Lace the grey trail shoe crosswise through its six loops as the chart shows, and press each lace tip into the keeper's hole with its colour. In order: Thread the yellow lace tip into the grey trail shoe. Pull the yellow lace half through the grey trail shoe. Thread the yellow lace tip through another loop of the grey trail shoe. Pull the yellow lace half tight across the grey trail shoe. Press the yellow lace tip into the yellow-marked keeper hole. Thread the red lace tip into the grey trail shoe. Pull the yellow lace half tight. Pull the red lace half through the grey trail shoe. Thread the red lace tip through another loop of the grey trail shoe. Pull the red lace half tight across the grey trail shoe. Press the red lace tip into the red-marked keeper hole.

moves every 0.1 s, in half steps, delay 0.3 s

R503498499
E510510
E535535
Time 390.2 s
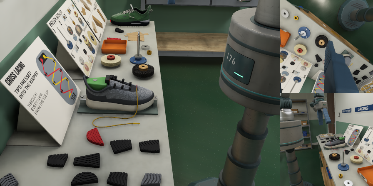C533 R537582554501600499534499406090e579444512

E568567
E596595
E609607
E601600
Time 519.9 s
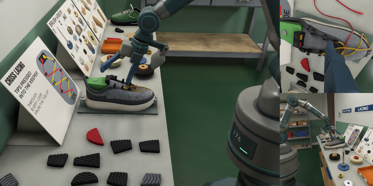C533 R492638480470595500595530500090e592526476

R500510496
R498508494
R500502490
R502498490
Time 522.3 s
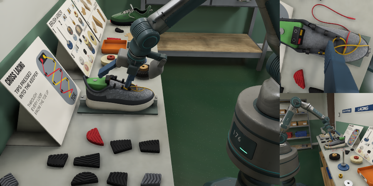C533 R492640478475592531596527499090e588528467

hold
hold
hold
R504492496490498501500
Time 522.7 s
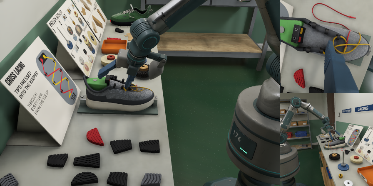C533 R492640477475592531596527499090e587529467

R507486491482498502500
R506486475476504502500
R504494457474512502500
R507504455476524502500
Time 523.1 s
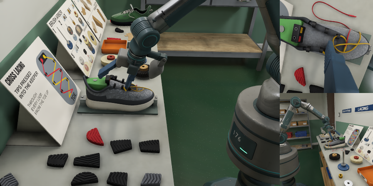C533 R492639476475593527596527499090e588528468

R516510472482530500500
R514506489490520500500
hold
R502498499
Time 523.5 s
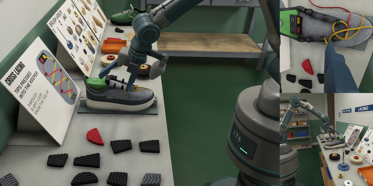C533 R493639469476596514595526482090e590527468

hold
R501496502502498499500
R499488517515484500500
R496482532529472498500
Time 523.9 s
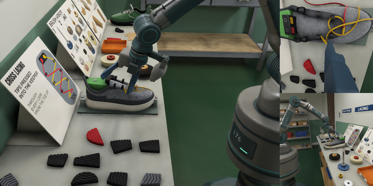C533 R494640468477596513594526476090e590527468

R496486544532476497500
R493494546528486497500
R494504533516494500500
R497510512506498501500
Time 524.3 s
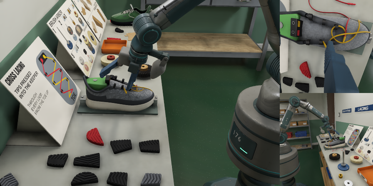C533 R493638473475594522596527492090e590527468

R500506496
R500502484
R502500480
R502500478
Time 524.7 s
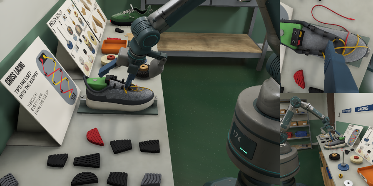C533 R492640478475592531596527499090e588528468

R502500478
R502500480498498500500
R507488485486494499500
R511476489474492500500
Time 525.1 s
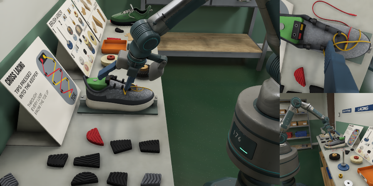C533 R492640474475592531596527499090e587529466

R510478497480494502500
R504490498492498501500
hold
hold
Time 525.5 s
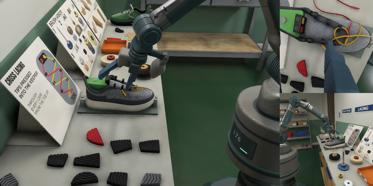C533 R493638471473595519596527500090e590527468

hold
hold
R502496500
hold
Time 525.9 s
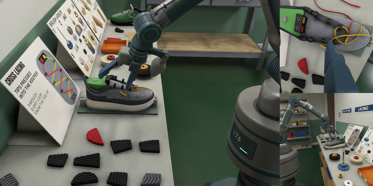C533 R493637471474595518596527500090e591526469

hold
hold
hold
R509496489492498492500
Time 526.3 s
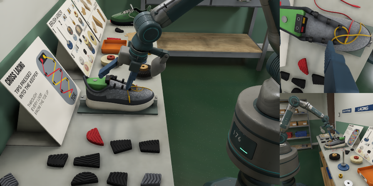C533 R493637471474595518596527500090e591526469

R515494477481496485500
R517492473477496483500
R517494471475496481500
R519514472467496475500
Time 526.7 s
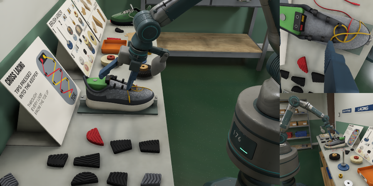C533 R494637469477596513597523499090e591526469

R518532472460494471500
R510526482472496480500
R504508494488498492500
hold
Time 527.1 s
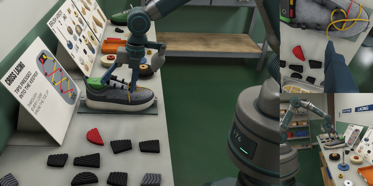C533 R497639463493599492600507499090e587529471

hold
hold
hold
hold
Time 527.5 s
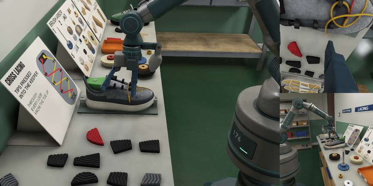C533 R498641462500598483600500501090e582532474

R504500500
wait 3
R502496498500500500460
R502496498500500500460
R502498498500500500460
